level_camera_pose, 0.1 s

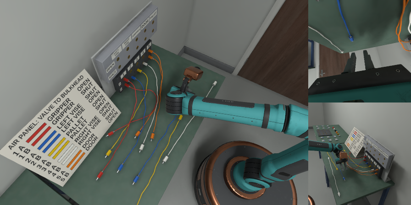R 175 809 533, 33 62 71, -90 -2 44, 23. Camera 897, 2 87 49, 100 -2 0
R544702383533562571410498544023

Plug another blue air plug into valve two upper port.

R549706383543562565416500555023
